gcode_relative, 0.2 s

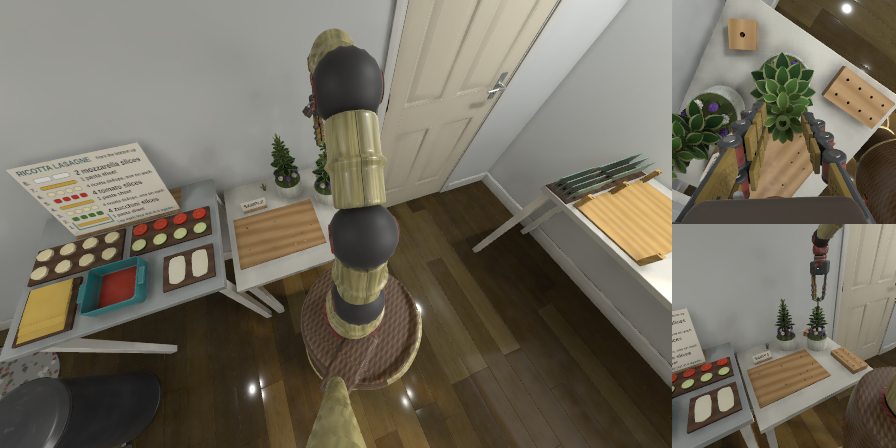R 448 -474 354, 0 0 -100, -100 6 0, 36. Base. Camera 13 129 959, 27 -43 -86, -84 -54 0

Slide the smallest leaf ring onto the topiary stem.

G91 G1 X0.1 Y-0.4 Z-9.4 A0.0 B0.0 C0.0 S34.6
